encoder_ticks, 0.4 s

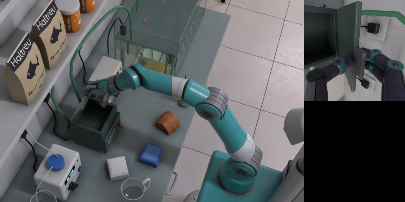R joints 3 28 70 2 43 -29, 653 0 273, 72 10 -69, 69 9 72, 5, tips 0 -7 116, 10 12 119, -10 11 119. Torso joints 525. Camera 188 786 1526, 16 -55 -82, -94 -35 4
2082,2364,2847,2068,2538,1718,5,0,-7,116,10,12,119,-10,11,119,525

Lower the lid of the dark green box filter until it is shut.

2098,2276,3078,2169,2457,1616,44,0,-33,124,10,28,124,-10,28,124,525
